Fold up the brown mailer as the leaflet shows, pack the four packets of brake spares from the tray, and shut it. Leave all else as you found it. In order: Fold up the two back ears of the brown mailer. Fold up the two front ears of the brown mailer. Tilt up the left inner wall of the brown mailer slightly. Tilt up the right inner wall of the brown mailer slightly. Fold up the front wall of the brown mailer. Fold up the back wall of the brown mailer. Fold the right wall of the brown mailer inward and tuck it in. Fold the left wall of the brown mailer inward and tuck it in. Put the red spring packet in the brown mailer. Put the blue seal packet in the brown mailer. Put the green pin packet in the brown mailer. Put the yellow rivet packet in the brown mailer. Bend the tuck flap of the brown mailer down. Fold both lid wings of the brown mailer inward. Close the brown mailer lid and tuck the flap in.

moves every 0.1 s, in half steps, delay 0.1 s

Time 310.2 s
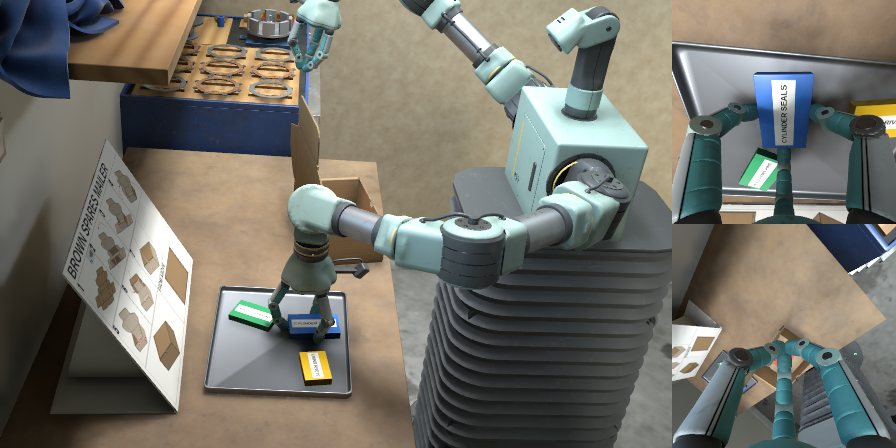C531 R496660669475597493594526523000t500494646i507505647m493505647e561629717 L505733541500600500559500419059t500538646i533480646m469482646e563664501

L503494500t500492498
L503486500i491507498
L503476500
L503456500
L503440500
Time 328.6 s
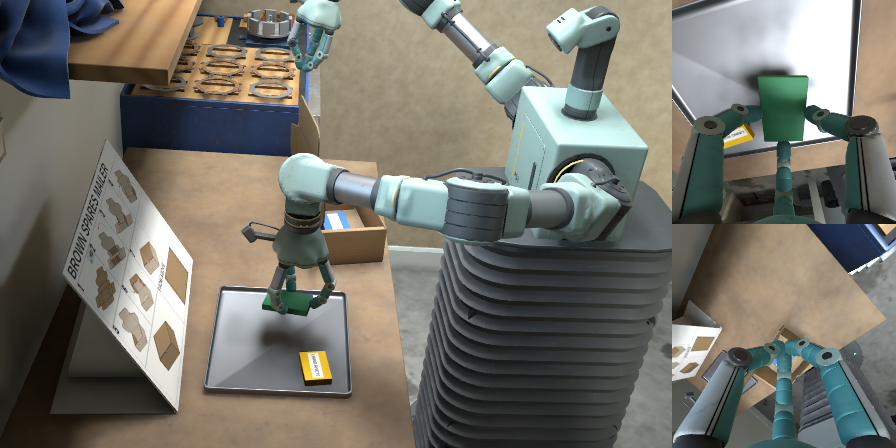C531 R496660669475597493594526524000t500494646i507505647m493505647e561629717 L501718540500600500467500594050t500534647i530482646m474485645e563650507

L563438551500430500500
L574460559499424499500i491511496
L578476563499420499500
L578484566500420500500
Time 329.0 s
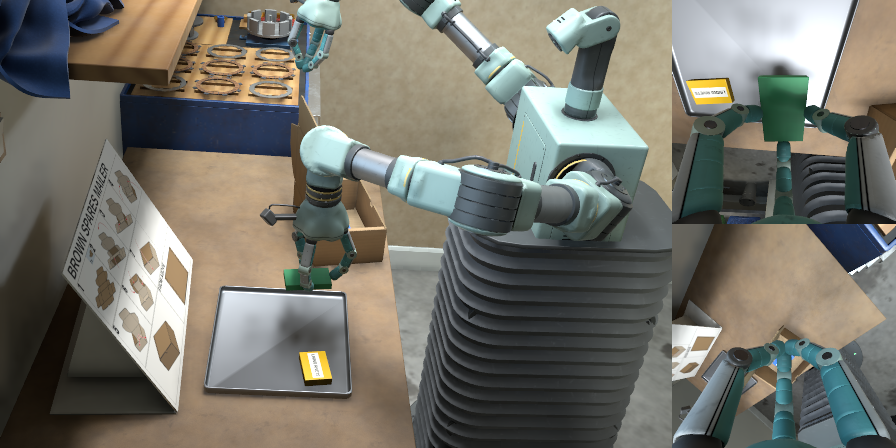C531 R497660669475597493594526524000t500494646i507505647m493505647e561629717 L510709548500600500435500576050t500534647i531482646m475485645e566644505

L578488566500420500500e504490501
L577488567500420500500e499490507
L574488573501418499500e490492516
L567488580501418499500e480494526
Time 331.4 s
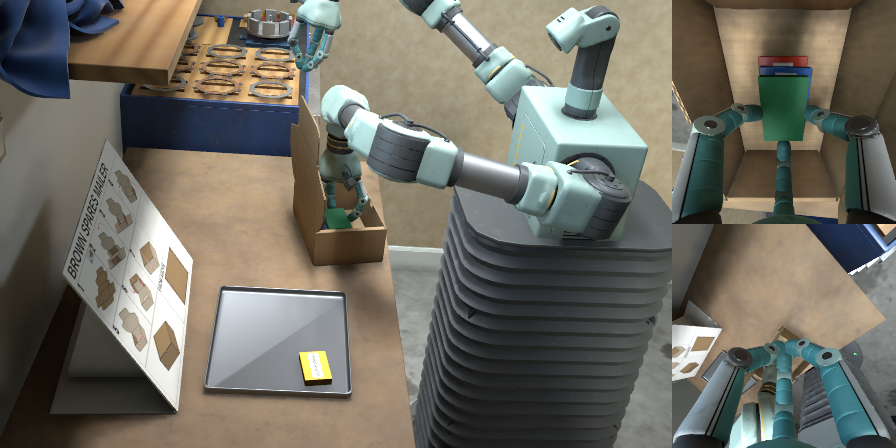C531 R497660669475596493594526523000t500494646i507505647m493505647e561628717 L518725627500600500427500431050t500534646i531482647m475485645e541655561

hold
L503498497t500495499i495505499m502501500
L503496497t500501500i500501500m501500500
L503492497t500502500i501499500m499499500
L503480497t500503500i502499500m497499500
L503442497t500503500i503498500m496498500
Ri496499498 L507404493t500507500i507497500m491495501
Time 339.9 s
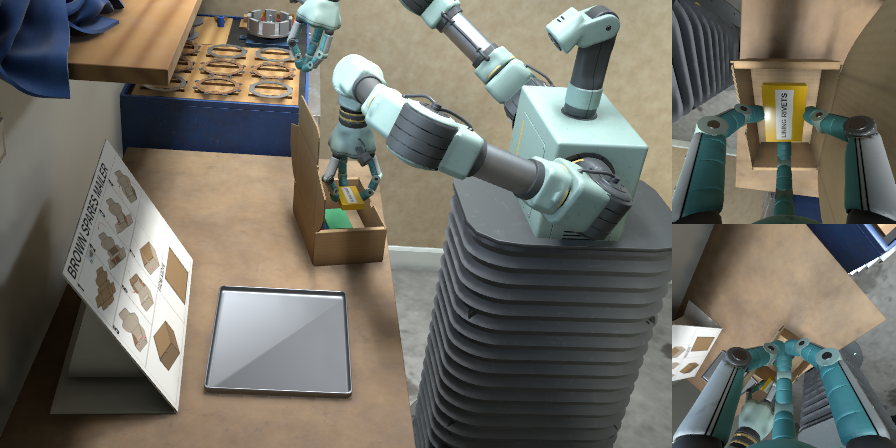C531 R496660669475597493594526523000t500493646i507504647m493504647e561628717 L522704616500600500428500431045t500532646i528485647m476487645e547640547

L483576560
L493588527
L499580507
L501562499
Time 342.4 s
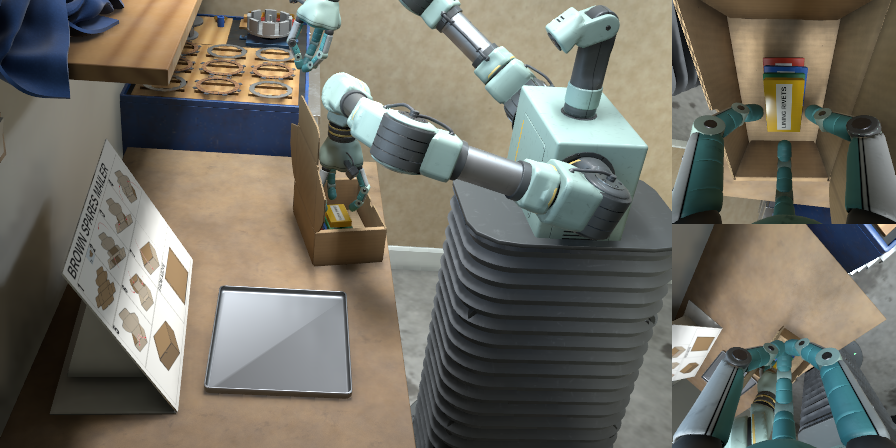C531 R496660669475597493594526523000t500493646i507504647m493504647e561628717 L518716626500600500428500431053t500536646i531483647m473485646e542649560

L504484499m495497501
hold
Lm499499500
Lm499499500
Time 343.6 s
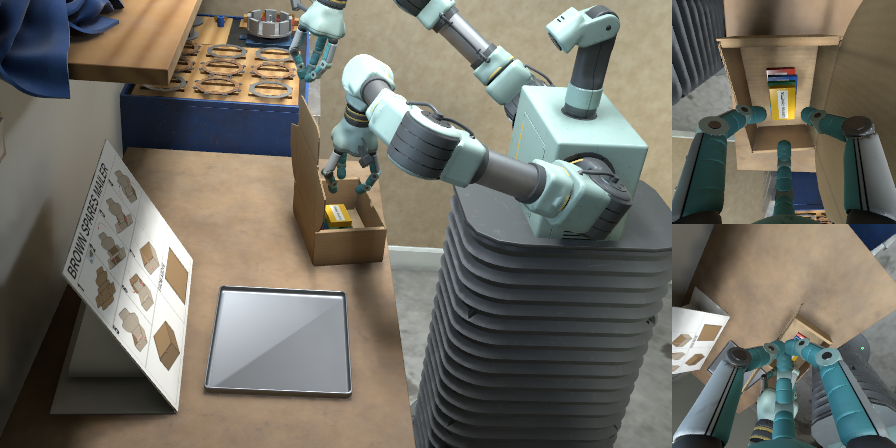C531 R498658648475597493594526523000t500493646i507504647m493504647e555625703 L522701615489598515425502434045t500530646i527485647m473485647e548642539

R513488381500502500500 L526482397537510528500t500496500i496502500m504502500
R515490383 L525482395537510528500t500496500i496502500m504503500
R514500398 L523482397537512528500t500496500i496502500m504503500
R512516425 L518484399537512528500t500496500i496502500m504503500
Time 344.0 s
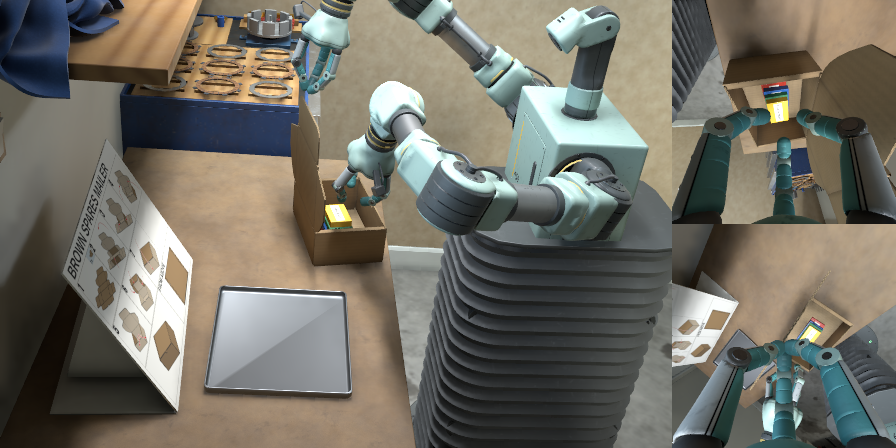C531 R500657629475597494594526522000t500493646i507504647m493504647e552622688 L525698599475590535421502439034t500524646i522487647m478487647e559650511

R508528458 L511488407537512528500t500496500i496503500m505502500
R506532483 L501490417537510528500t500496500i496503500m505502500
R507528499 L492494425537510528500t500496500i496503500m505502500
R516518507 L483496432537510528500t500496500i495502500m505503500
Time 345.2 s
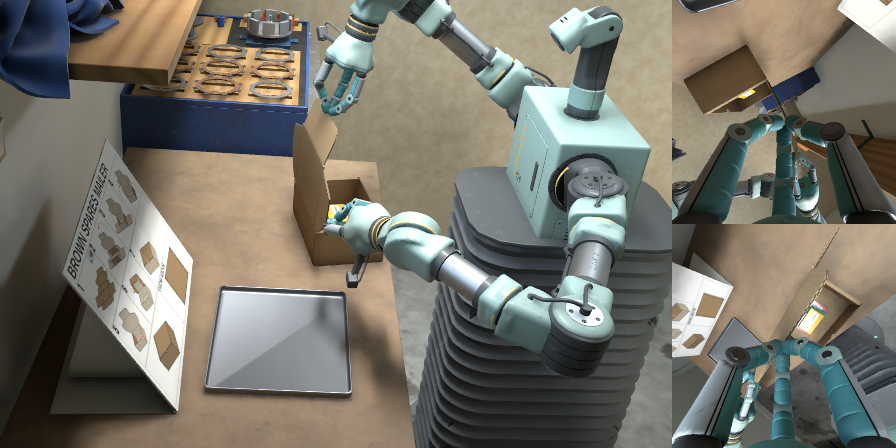C531 R513664621473596494594527522000t500492646i507502645m493502645e551625689 L516695567455536582412495454001t500510647i508496647m494496647e598682477

R534556511 Lt500492496i489506493m512507493
R530558510t500505498i493497496m507497496 Lt500495497i494504496m507504496
R521560507t500506498i493496496m507496496e479544513 Lt500496498i494503497
R511560506 Le496494501
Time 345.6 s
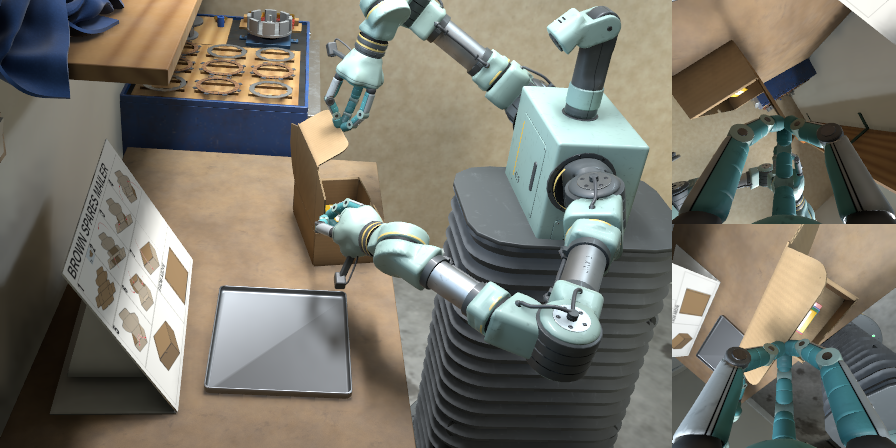C531 R518672622474597494594526522000t500495645i506505646m493504646e549629693 L513695569455530584411494454000t500508647i506497647m494497647e596684478

R503560503t500505499
R496556501i492494496m508494496
R494532503t500505498i491492494m509492494 Li494503497
R497490509t500506497i489491493m510491493
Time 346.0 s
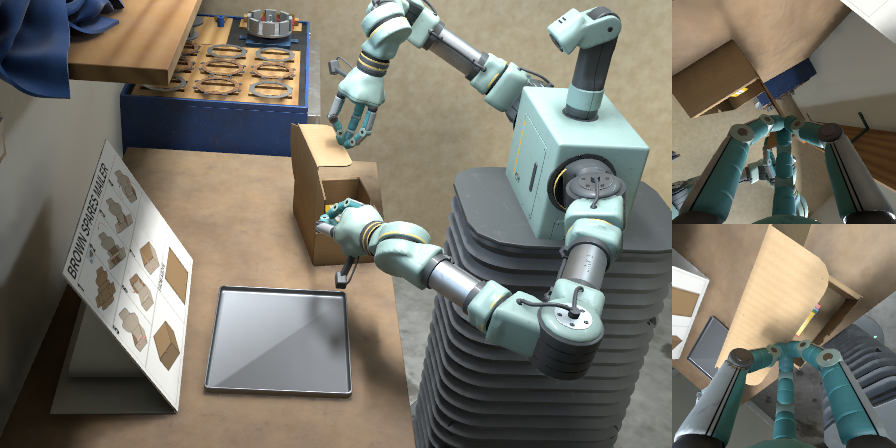C531 R519682622475597494594526522000t500497645i506507647m493507647e546635694 L514695570455530584411494454000t500508647i507497647m494497647e597683478

R494444514t500508496i488491492m511491492 L503498503
R485410521t500509496i487490492m512491492 Li495503497m506504497
R473408547489500497500t500510495i486489490m514490491
R461426591466500492500t500511494i485489489m515489490 Lt500496498
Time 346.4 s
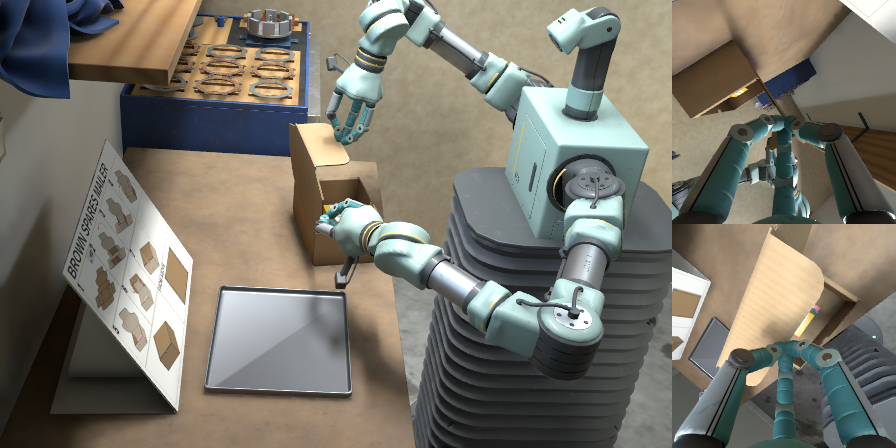C531 R518677624475597494594526522000t500497646i506506647m494506647e547633695 L514695569455530584411494454000t500508647i507497647m494497647e597683478

R453460630442500488500t500508496i489491492m512491492
R447496656426502483500t500509495i488491491m513491491
R443526660424502484500t500510495i487490491m514490491
R443546655424502484500t500511494i485489490m515490490
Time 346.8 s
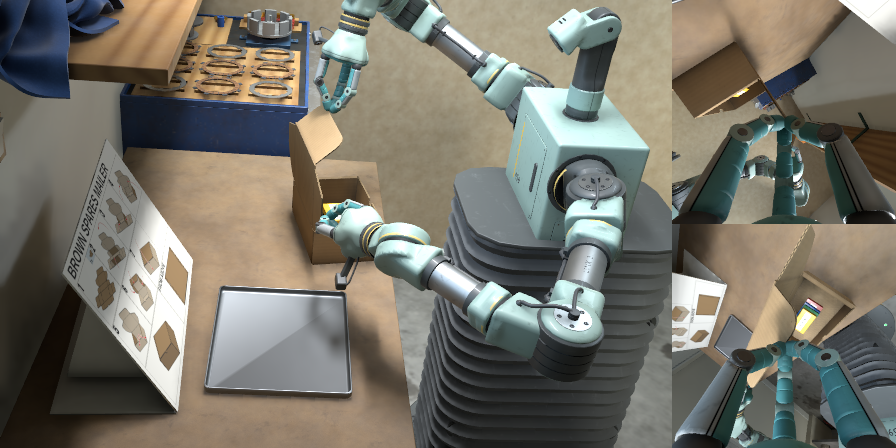C531 R510668639481594471596524516000t500496646i506505647m493506647e552640714 L514696569455530584411494454000t500508647i507497647m494497647e596683478

R443560643425502482500i485489490 Lm505503497
R443568632424502484500t500512493i484489489m516489489
R444576611424502484500t500513492i483488487m517489488
R447588580424502484500t500514492i482487487m518488487 Lt500497498
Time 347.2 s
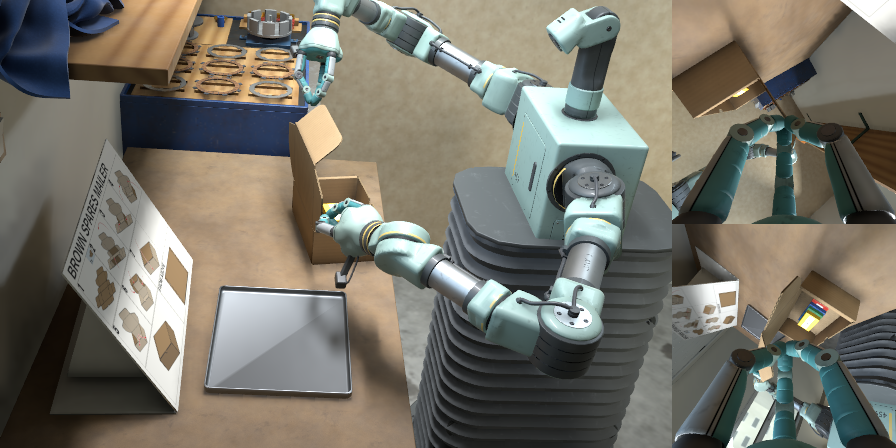C531 R500678664491572431598517505000t500496646i506505647m494505647e562668737 L514696570455530584411494454000t500508647i507497647m494497647e597683478

R455594540426502483500t500515491i481487486m519487486
R463594500433502485500i480486485m520487485
R476574482448502488500t500513492i483488487m517488487 Lt500496498
R489544480t500506496i491493494m509494494
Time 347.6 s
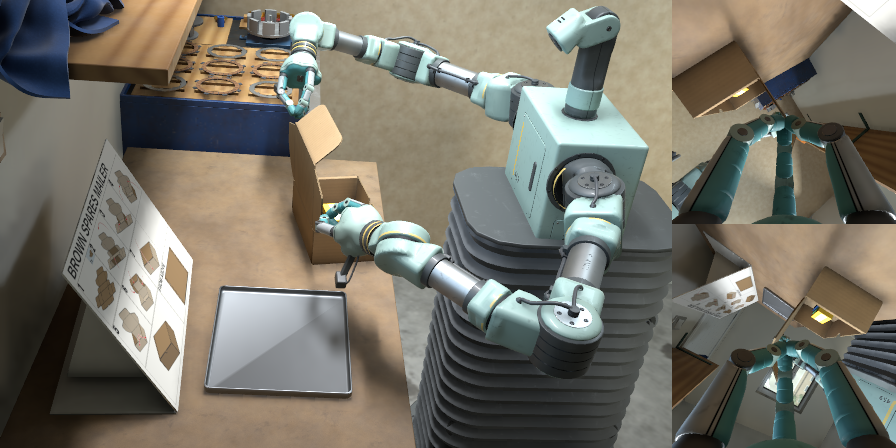C531 R493690670495543410600509499000t500497646i505506647m494505647e563682738 L514696570455530584411494454000t500509647i507497647m494497647e597683478

R497518489486500497500t500502499i497496498m503497498 Lm505503497
Ri497497497
Rt500502498 Li496503497
Rm504497497
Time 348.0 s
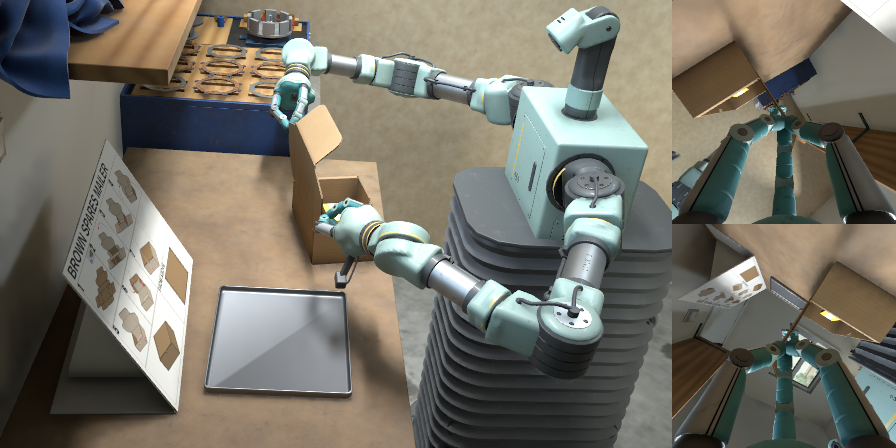C531 R491695668496530405600506498000t500495647i507506647m493506647e562689737 L514695570455530584411494454000t500509647i507497647m494497647e597683478

hold
R503496500
Rt500503499i496497498 L503498503
R504494499
L503496503
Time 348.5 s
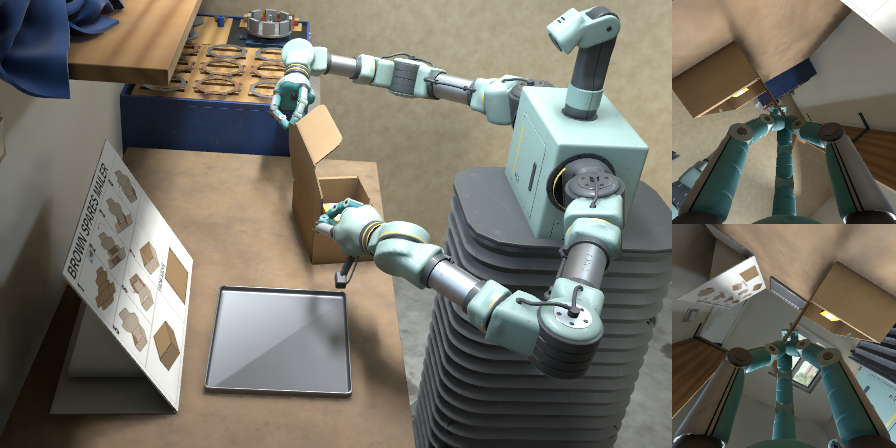C531 R491695668496531405600506498000t500495646i507506647m493505647e562689737 L514696570455530584411494454000t500509647i507497647m494497647e597683478

L501496501
hold
Lm505502497
Lt500497498
L501498501
R499496504500500497500 L497498506500500497500
R496496507 L493498513501500496500
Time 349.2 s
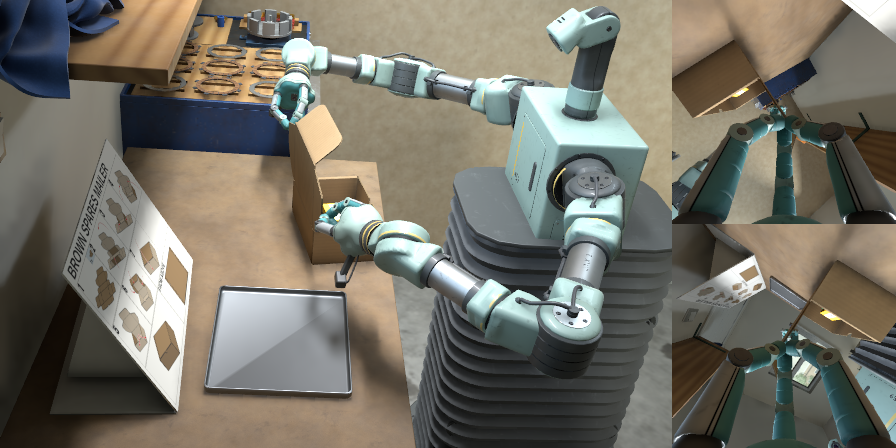C531 R491695668496531405600506498000t500495646i507506647m493505647e562689737 L513696570455530584411494454000t500509646i507497647m494497647e596683478

R497496494501500496500 L490496524
R503498480 L490498533
R508498469 L493496533
R511498472 L499496530
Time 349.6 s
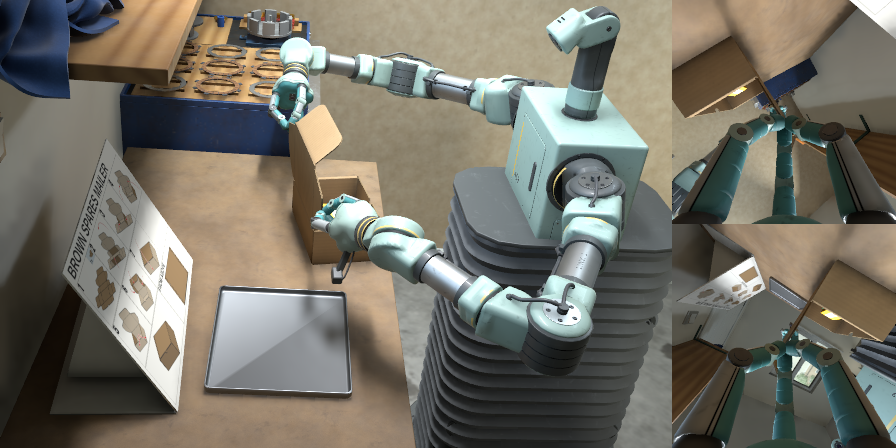C531 R490695666497531405600504498000t500495646i507506647m493505647e561689736 L512696574455531584411496454000t500509646i507497647m494497647e593683480

R517496480 L509496523
R525496489 L519496521m504502497
R534496491 L528498522
R542496491t500503498m502499499 L537498525
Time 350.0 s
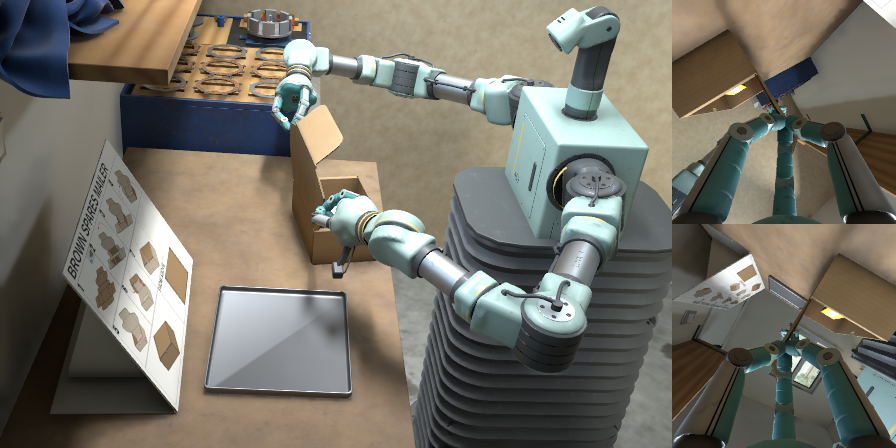C531 R493695664496531405600504497000t500494646i507505647m494504645e562689737 L512695577455531584411496454000t500510646i508498647m496499645e591682480

R549496487t500503498 L541498529
R555496484t500503498m502500500 L544498535t500496498i495501497
R556498477t500503498 L541498544m502499500
R552498473m502500500 L538498546i496502498
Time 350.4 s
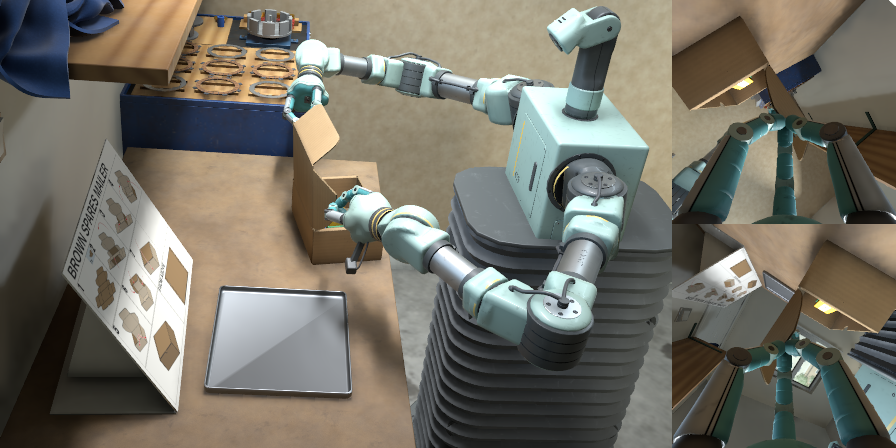C531 R500694663496531405600504497000t500494646i507505647m494505646e567690741 L519695581455531584411496454000t500510646i508498646m495498645e593681480

R551498469t500506497i490494494m508496495 L534498551i496502498
R549498464t500515491i480488485m519489486 L530498552t500497499
R544498456t500511494i485491490m514492491 L522498555
R538496450t500504498i494496496m505497497 L513498558
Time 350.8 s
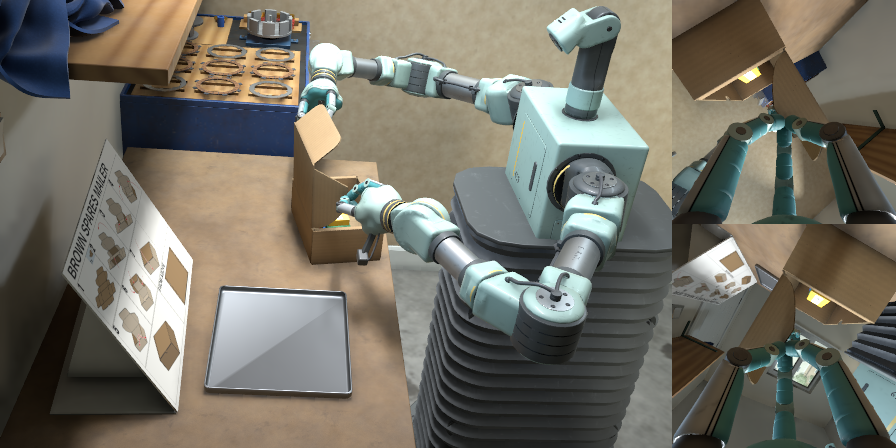C531 R508695658496531405600504497000t500495645i506505646m494505645e571691744 L524695588455531584411496454000t500509646i508497647m495498645e590679481

R527496445t500501499i497499498m501500499 L503496559e444508534
R518496445 L493496558t500501500i499500500m498498501e441512537
R508498446t500501499i497498498 L488496552t500498500i499501500e444508537
R505498452 L486498545t500498500
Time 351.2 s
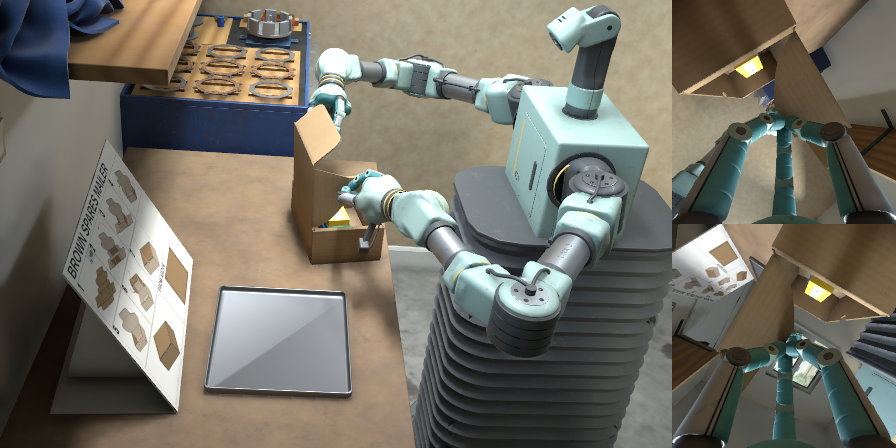C531 R512694650497531405600504498000t500494645i506506646m493506646e571692744 L523695598455531584411496454001t500510647i508497647m494497646e583680485

R503498466t500496501i500500501m498501501 L489498531m500499501
Rt500497501i499499500m499500501 L494498517500500500500t500498498i496502497m502501498
Ri498499500 Lt500488492i483509488m515509489
Ri498498500m501499501 Lt500478485i472515476m526515477
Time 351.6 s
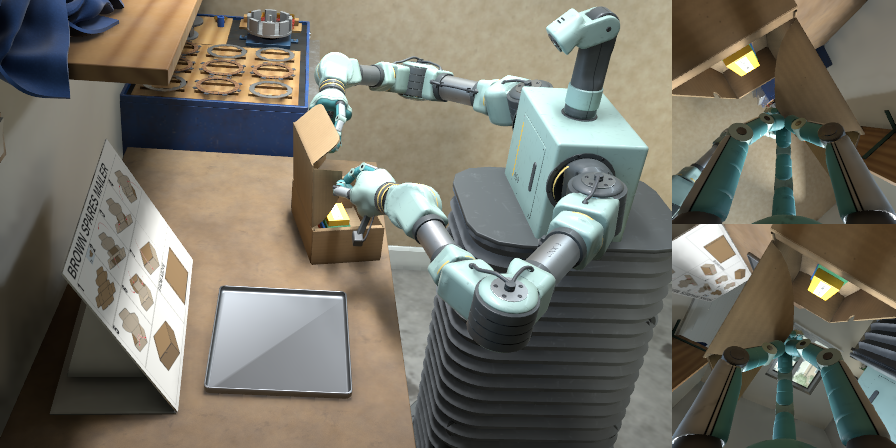C531 R512694645497531405600504498002t500493645i507506647m491506646e569693742 L521695602455531584411496454000t500509646i507497646m494496646e577682489

Rt500499501m502499500 Lt500475482i468518470m529517472
Rm503498500
R501498499t500496501i499499499m501500500 Lt500476483m528517474
Rt500506495i485492490m513492491 Lt500479485i471515474m525516477
R500500497t500517488i473485478m525486479 Lt500485490i477511483m519512485
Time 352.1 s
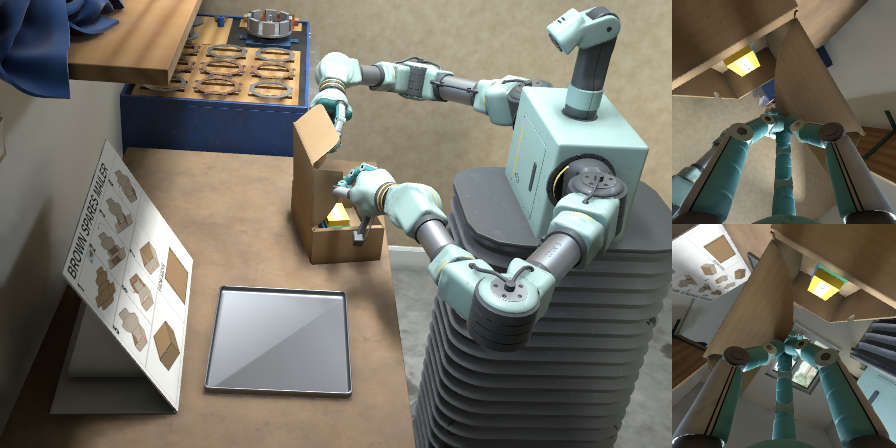C531 R512694645497531405600504498001t500492646i507505648m492505647e569693742 L521695603455531584411496454000t500506644i506498645m496497644e576682489

Rt500524483i467482468m532483470 Lt500491495i485507490m511508492
Rt500517489i474486477m525487479 Lt500498498i493502496m503504497
Rt500510493i481490485m517491487 Lt500501500i498499499m498501500
Rt500503497i489494492m509495493 Lt500501500i498499499
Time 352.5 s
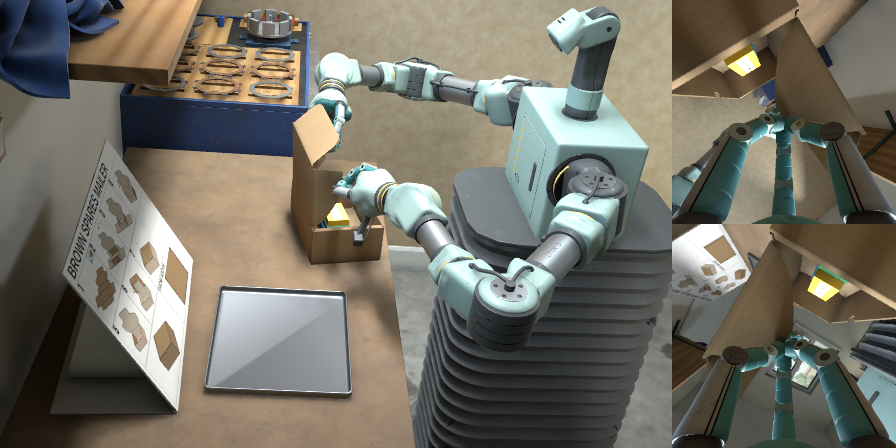C531 R512695645497531405600504498000t500494643i505503646m494503645e568693742 L521695603455531584411496454000t500508645i507497646m494496645e576682489

Rt500497501i498498498m501500499
Rt500497502i499499499m500500499 Li497500499
Rt500497501 Lt500489493i484508489m514509490
Rm501500499 Lt500480486i473514477m525515478
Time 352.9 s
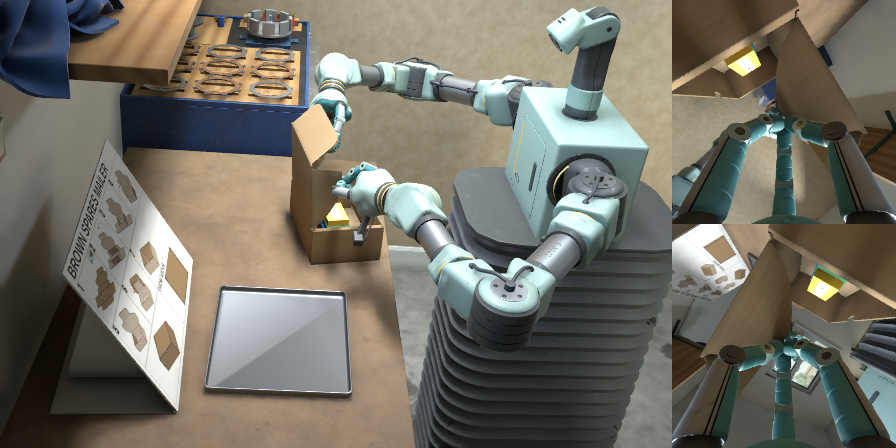C531 R512695645497531405600504498001t500491644i506503646m492504645e568693742 L521695603455531584411496454000t500508644i506497645m494497644e576682489

Rt500505497i489494493m510495494 Lt500477484i471516473m528516474
Rt500516491i478487482m521488484 Lt500484490i478512482m520512483
Rt500522485i471483471m529484474 Lt500490494i485508489m513508490
Rt500515490i477487480m521489482 Lt500497498i493504496m505504497
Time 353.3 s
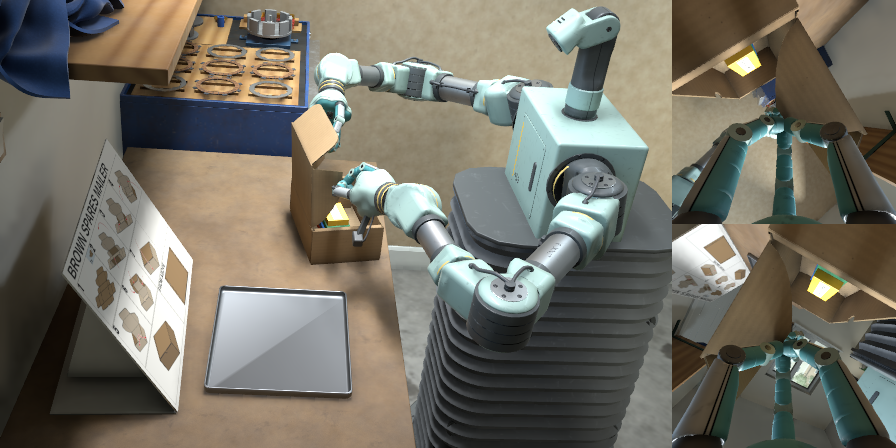C531 R512695645497531405600504498000t500493643i505502645m494502644e568693742 L521695603455531584411496454000t500507643i505497644m494497643e576682489

Rt500508494i485491488m514493490 Lt500503501i501499500m498500501
Rt500502499i493496495m505497497 Lm498500501
Rt500496502i501500500m498501501
Lt500494497i491505495m507505495
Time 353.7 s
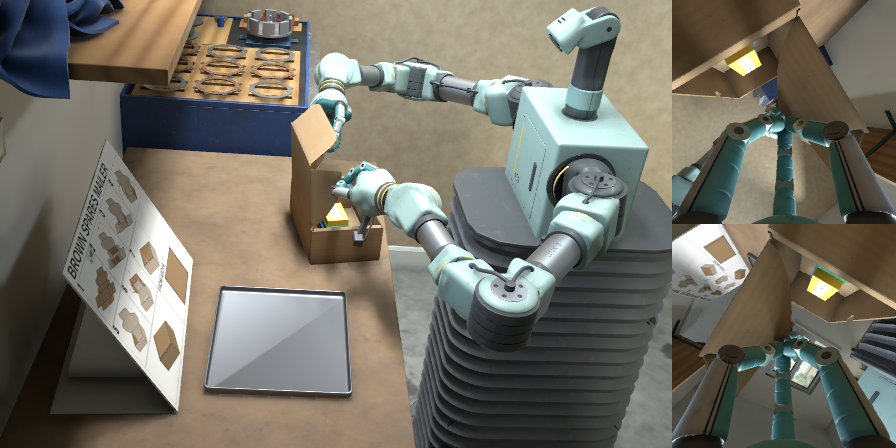C531 R512695645497531405600504498000t500491643i506502645m494502644e568693742 L521695603455531584411496454001t500509644i507496645m492497645e576682489

Rt500497501 Lt500484490i479512484m519512484
Rt500505497i491494494m508496495 Lt500477484i472516474m527516474
Rt500515490i479488482m520489484 Lt500484489i479511482m520512483
Rt500522484i472484472m527485474 Lt500491494i487507490m512507491
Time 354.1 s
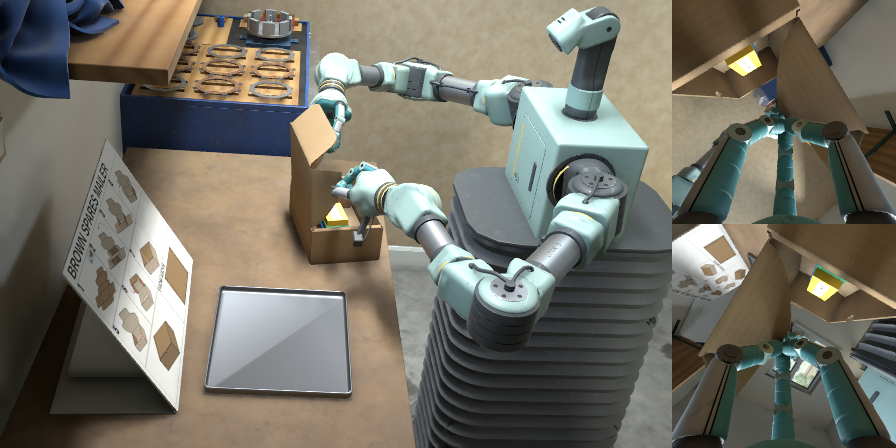C531 R512695645497531405600504498000t500491642i505501644m494502643e568693742 L521695602455531584411496454000t500507643i504497643m494499642e576682489

Rt500514491i479488482m519490484 Lt500498498i495502497m505503497
Rt500507496i487492490m512494492 Lt500504502i502498502m497498502
Rt500501500i494497497m504498498
Rt500495502i502502501m496502502 Lt500502501
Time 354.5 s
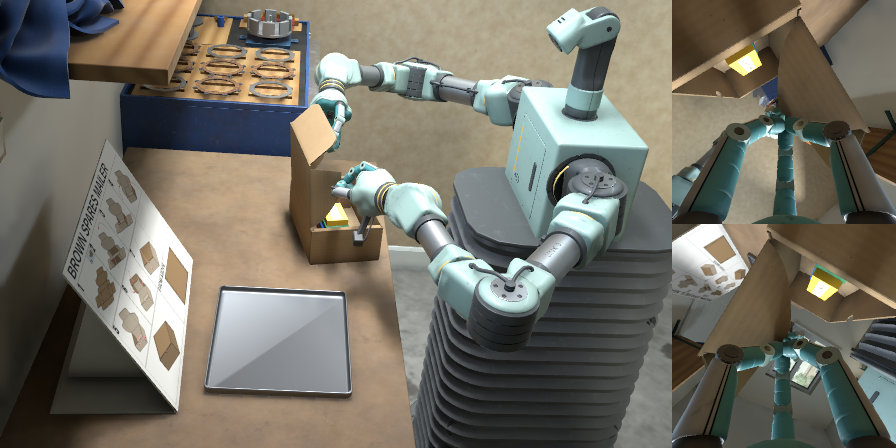C531 R512695645497531405600504498000t500491642i505501643m494501642e568693742 L521695603455531584411496454001t500509644i506496645m492497644e576682489

Lt500494497i492505494m509505495
Lt500483490i479513483m522512484
Rt500506498i491495495m508496496 Lt500476484i471517472m529516473
Rt500517492i478488484m521489485 Lt500481488i476514479m524513480
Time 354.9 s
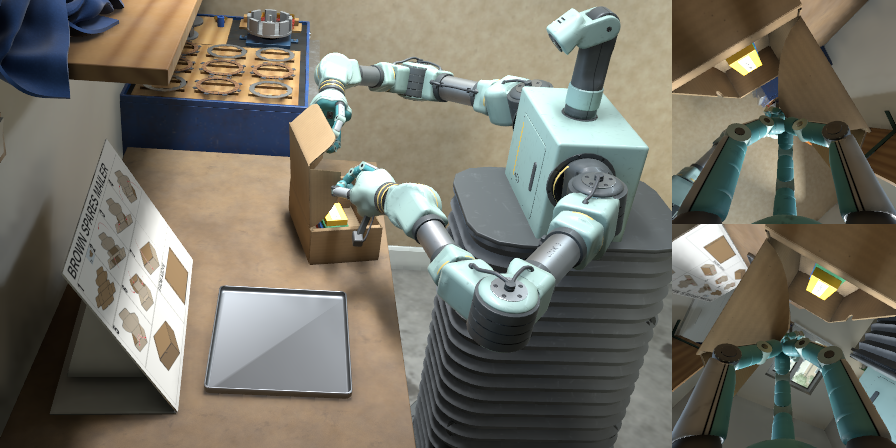C531 R512695645497531405600504498003t500488643i507503644m491503644e568693742 L521695602455531584411496454000t500507643i504497643m493499643e576682489

Rt500524485i471484473m529484474 Lt500488493i484510487m517509487
Rt500521486 Lt500495497i492506494m510504494
Rt500514490i479488482m520489483 Lt500501500i500502499m502499499
Rt500508495i486492490m513493491 Lt500504501i503500501m499498501
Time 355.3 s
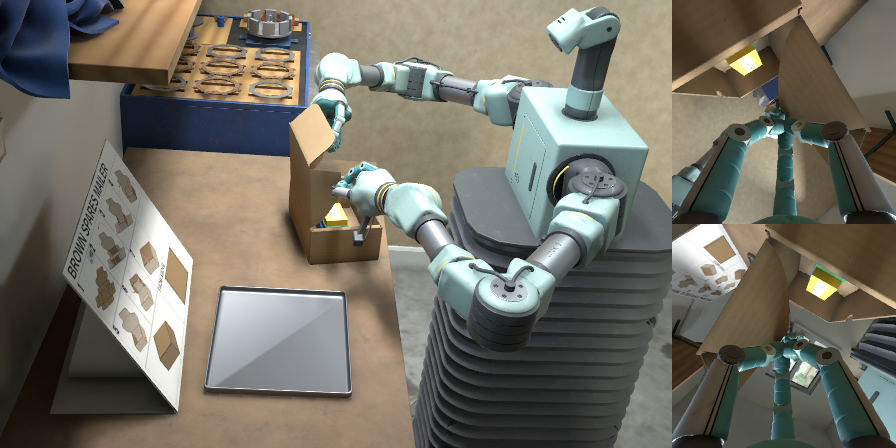C531 R512695645497531405600504498000t500493642i504502643m494501643e568693742 L521695603455531584411496454000t500507643i504496644m493498643e576682489

Rt500501498i493497496m505497496 Lm499498501
Rt500495502i502501502m497502502 Lt500502501
Lt500490495i486509491m514507491
Rm498501501 Lt500479488i475515479m526514480
